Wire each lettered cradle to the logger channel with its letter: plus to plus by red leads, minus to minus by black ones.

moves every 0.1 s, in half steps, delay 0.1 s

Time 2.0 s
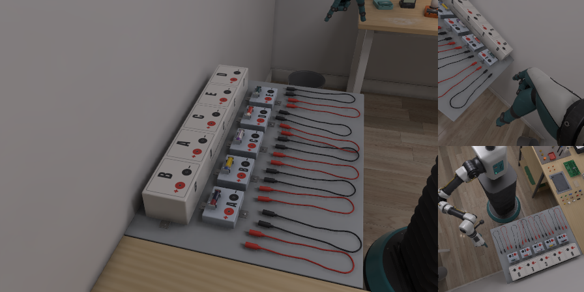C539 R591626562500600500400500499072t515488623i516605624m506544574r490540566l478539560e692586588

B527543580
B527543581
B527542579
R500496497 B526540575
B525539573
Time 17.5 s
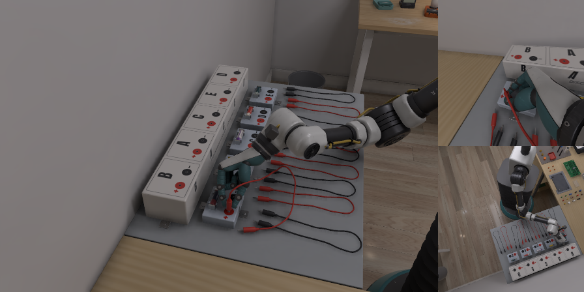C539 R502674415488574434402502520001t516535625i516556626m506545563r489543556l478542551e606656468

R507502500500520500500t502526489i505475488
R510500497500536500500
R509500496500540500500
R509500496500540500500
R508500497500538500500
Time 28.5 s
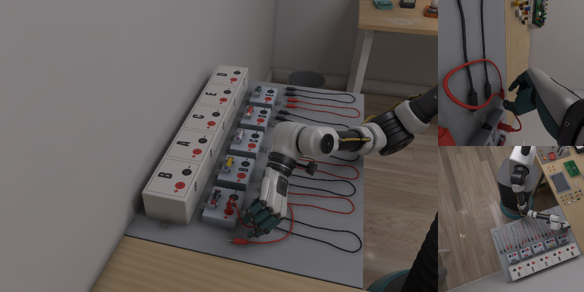C539 R512678397430571494509501400013t515527625i515566625m507544574r490540566l479539559e610661456

R487496472500546503500
R492494481500532503500
R496496491500516503500
Rt500501499
hold
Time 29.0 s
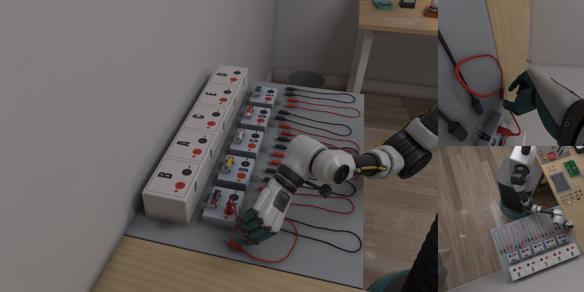C539 R510678394430571507490500401013t515527624i515566625m507544574r490540566l479539559e614664444

hold
hold
hold
hold
Rt501501501
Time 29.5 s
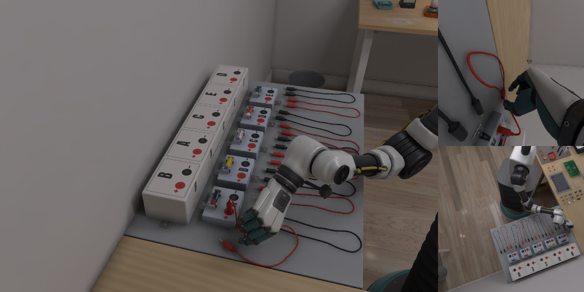C539 R510678394429570507490500400013t515527624i515566625m507544574r490540566l479539559e614664444

hold
hold
hold
hold
hold
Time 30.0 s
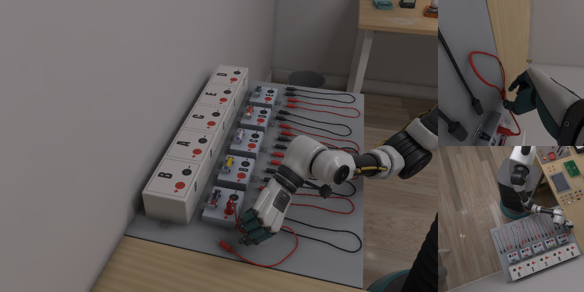C539 R510678394429570507490500400012t515528625i515566625m507544574r490540566l479539559e614664444

Rt500500499
hold
hold
R498496497500514497500
R490496493501528494500t500500501
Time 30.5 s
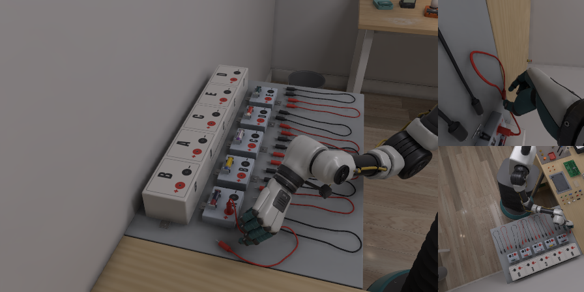C539 R510678395430571509487500401013t515527624i515566625m507544574r490540566l479539559e614664442

R481496484501546492500
R474496481501558492500
R470494479502564499500
R469496478504564505500
R476496480503548508500
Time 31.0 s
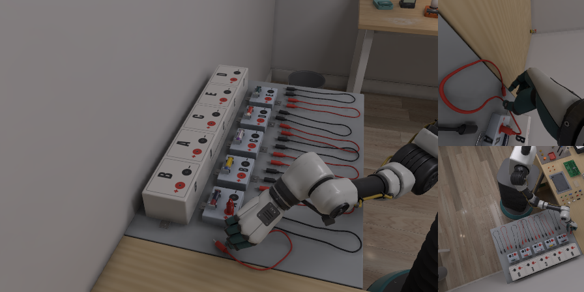C539 R503678392446573541442502419013t515527625i515566625m507544574r490540566l479539559e612658422

R483494487501530509500
R494496495500514507500
Rt500501499
hold
hold
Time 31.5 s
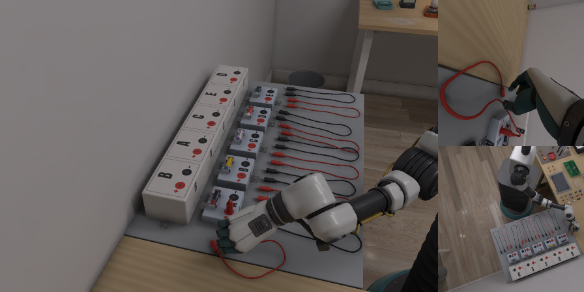C539 R501678390449571548431500427013t515527624i515566625m507544574r490540566l479539559e611655417

hold
hold
hold
hold
hold
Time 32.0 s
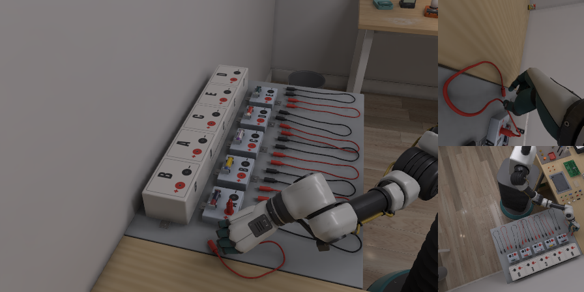C539 R501678390449571548431500427013t515527624i515566625m507544574r490540566l479539559e611655417

R502496503500502500500 B500500501
R500496510 B500500504
R498496521500504500500 B500499508
R499496533500506500500 B500499512
R499496540500508500500 B500499516
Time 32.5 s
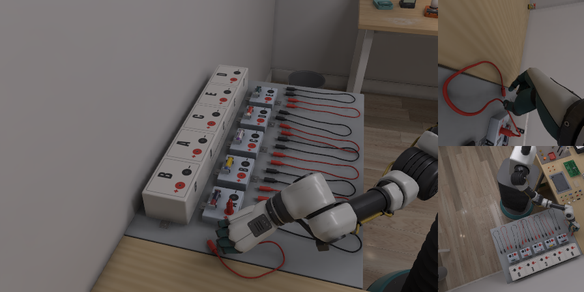C539 R501678390449571549431500428013t515527624i515566625m507544574r490540566l479539559e611656418

R498496546500508500500t501500500 B500499519
R497494547501508502500 B500498520
R497498547501508502500 B500498519
R498496546500508500500 B500499517
R500496537500506500500 B500499515
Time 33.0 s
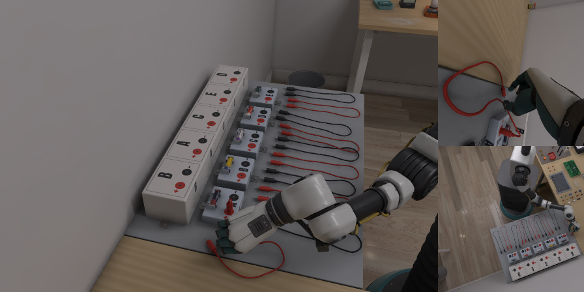C539 R500678390449571549431500428013t515527624i515566625m507544574r490540566l479539559e609658420

R501496526500504500500t500501501 B500499511
R501496514 B500499507
hold
hold
R503496500
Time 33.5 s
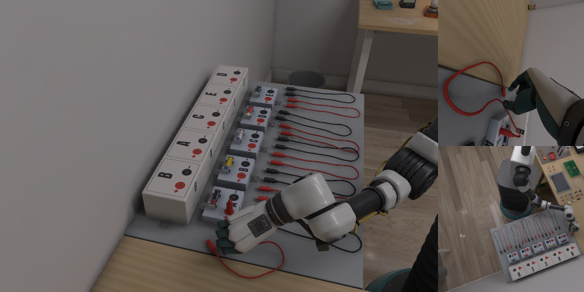C539 R500678390449571549431500427013t515527625i515566625m507544574r490540566l479539559e608659421

Rt500501499
hold
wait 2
R494496499500510500500
R484496499500522497500
R472496495500538497500
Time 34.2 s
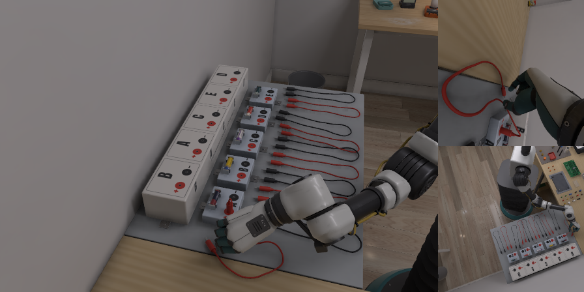C539 R499678390453571552426501433012t515527624i515566625m507544574r490540566l479539559e606657419

R467496495500546500500
R474496494500538503500
R483496497501526504500t501500500
R494494499
R500494500501504502500t500499500
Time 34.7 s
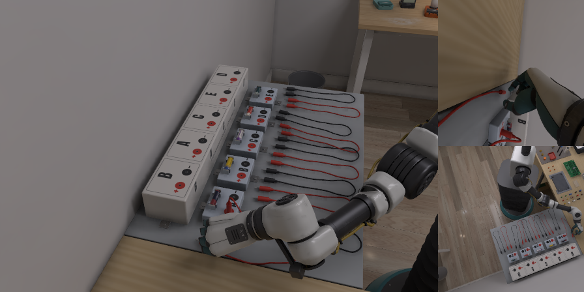C539 R493678390469571564410500456012t516527624i515566625m507544574r490540566l479539559e598646410

hold
hold
hold
hold
hold
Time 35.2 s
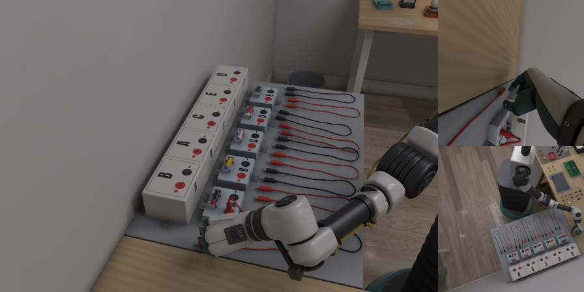C539 R493678390469570564410500456013t515527624i515566625m507544574r490540566l479539559e598646410

R503484500
R503468500
R503440500
R503418500
R503404500
R503408500
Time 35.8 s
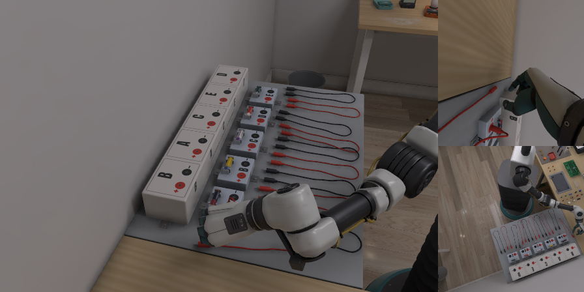C539 R493665390469570564410500456013t515527624i515566625m507544574r490540566l479539559e597643409

R503430500
R503454500
R503478500
hold
hold
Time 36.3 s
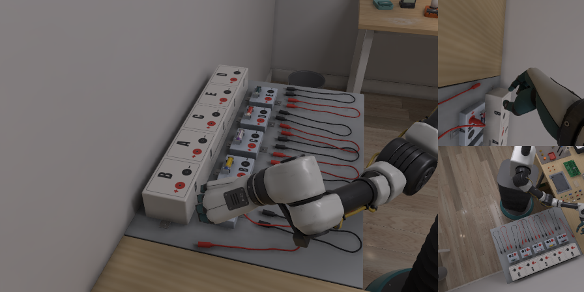C539 R493653390469570564410500456013t515527624i515566625m507544574r490540566l479539559e595640407

hold
B499501495
B497504482
B494509463
B492513448
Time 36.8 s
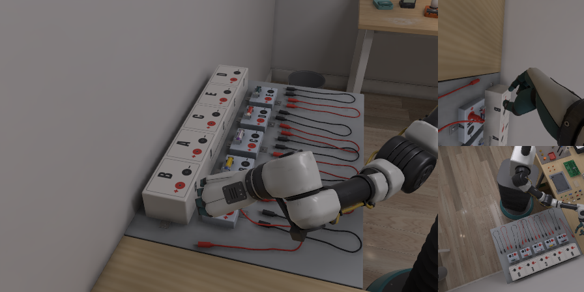C539 R494653404474570566407500463013t515527624i515566625m507544574r490540566l479539559e597641411

B491514441
B491514443
B493512452
B495508467
B498503485
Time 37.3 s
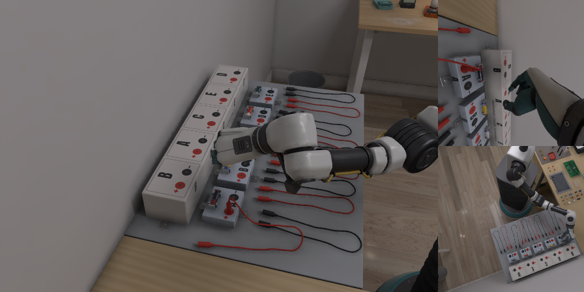C539 R502652433485570569402500479013t515527624i515566625m507544574r490540566l479539559e605640425

hold
hold
hold
hold
hold
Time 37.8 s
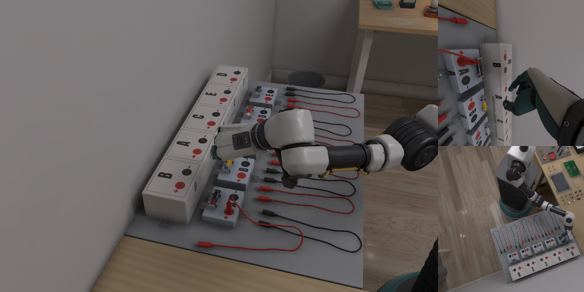C539 R502653434486570569402500479013t515527624i515566625m507544574r490540566l479539559e605640426

hold
hold
hold
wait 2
R501498492499490496500
R496500481499480488500
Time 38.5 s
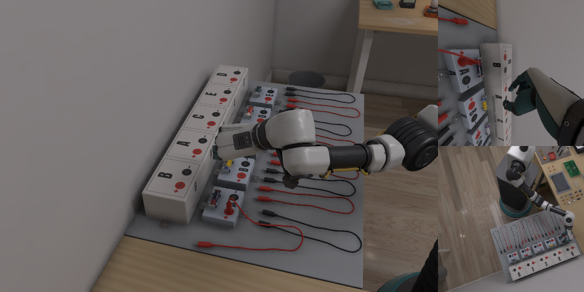C539 R502653434485571569402500479013t515527624i515566625m507544574r490540566l479539559e605640426

R491502467499464481500
R487504455499450478500
R486504446498440480500
R485504442497438482500
R486506439493436487500
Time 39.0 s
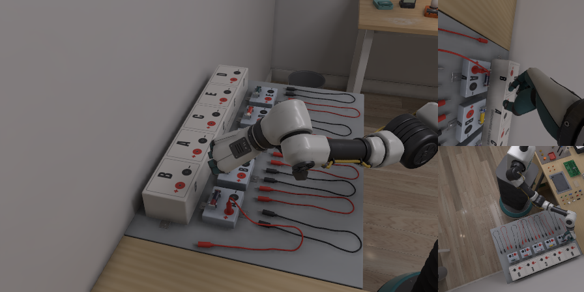C539 R498655421469575558423517438013t515527624i515566625m507544574r490540566l479539559e603637425

R487508438493436493500
R488514435491434501500
R488522432490436507500
R488538432488440514500
R489550434486446518500
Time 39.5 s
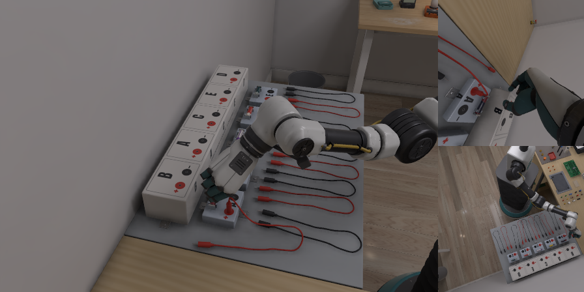C539 R492661403443577527469510406013t515527624i515566625m507544574r490540566l479539559e601636427

R491558447487458519500
R494556460490470517500
R498550477494482512500
R501542487496490505500
R504530495
